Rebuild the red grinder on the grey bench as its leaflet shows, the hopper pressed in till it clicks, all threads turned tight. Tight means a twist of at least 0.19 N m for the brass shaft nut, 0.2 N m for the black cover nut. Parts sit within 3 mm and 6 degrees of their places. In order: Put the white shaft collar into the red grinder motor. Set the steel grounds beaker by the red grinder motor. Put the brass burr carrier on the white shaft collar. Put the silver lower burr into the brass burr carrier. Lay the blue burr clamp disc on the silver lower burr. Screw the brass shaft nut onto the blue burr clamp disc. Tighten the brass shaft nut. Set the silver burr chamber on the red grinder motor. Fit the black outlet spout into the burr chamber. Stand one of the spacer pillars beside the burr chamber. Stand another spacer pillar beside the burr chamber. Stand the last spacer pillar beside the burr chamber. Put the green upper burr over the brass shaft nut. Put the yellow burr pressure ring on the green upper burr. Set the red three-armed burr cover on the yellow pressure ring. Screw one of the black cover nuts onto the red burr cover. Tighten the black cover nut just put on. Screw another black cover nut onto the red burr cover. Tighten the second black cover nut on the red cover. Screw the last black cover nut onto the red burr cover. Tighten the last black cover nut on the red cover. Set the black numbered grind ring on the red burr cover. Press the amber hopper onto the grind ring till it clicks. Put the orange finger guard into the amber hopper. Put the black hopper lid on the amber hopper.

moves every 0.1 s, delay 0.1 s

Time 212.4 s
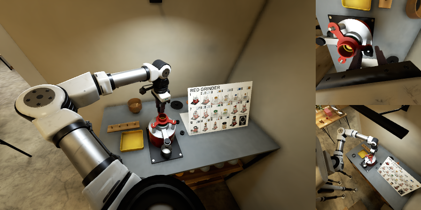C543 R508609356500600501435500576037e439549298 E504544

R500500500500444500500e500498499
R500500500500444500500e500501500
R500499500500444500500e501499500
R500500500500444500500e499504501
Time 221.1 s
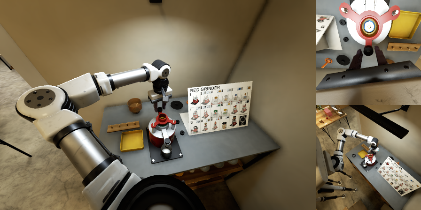C543 R508610356501600500416501445037e439549298 E504544

R500500500500444501500e500501501
R500499500500444500500
R500500500500444500500e502490497
R500500500500447500500
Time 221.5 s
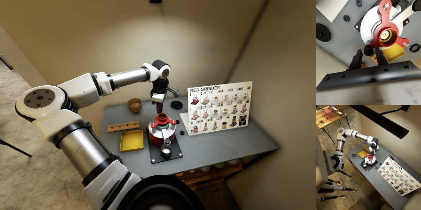C543 R508610356500600501493501400037e439547297 E504544

R500500500500466500500
hold
R500500500
hold
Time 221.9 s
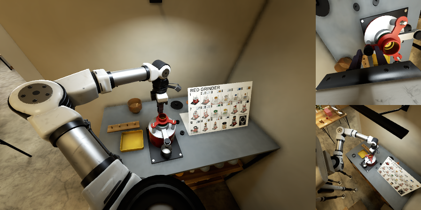C543 R508610356500600501523501403037e440545297 E504544

R500500500500500500485
R500500500500501500500
hold
R500500500500503500500
R500500500500506500500
R500500500500514500500
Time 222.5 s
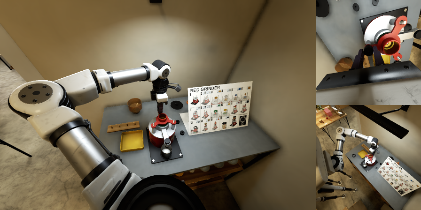C543 R508610356500600501521501402026e440545297 E504544

R500500500500525500500
R500500500500539500496
R500500500500550500500
R500500500500555500500e496520505
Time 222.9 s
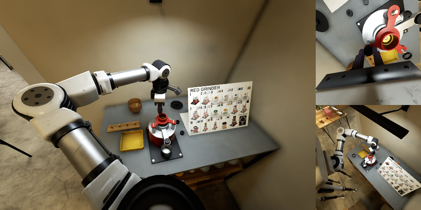C543 R508610356500600501476501403025e439549298 E504544

R500500500500556500500
R501500500500556500500
R501500500500556500500
R501500500500556500500
